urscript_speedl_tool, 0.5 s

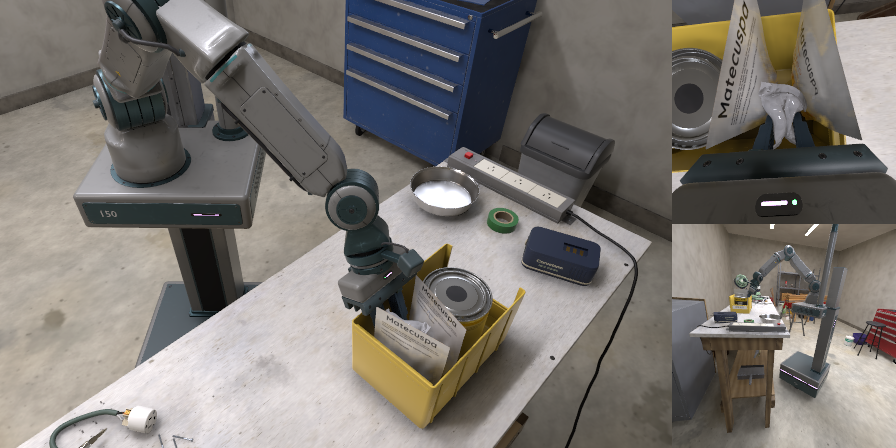R 94 627 453, 31 90 -31, -71 0 -70, 24. Camera 1589, 0 67 74, 100 -1 0

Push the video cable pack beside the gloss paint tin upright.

speedl(in_tool([0.001, 0.001, 0.000, 0.00, 0.00, 0.00]), a=5)
rq_move(138)
